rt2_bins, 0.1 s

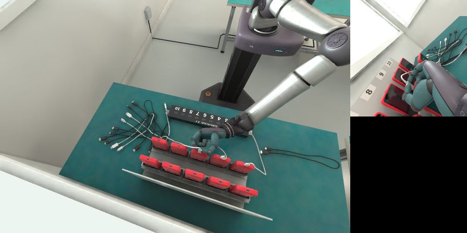R 696 -154 159, 98 -21 1, -21 -98 -1, 0, tips 19 35 105, 18 56 108, 7 45 63, -10 43 56, -22 42 51. Base. Camera 855 -161 754, -42 -18 -89, -29 96 -6

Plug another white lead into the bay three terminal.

0 128 128 129 128 128 128 255 128 128 128 128 128 128 128 128 128 128 128 128 128 128 128 128 128 128
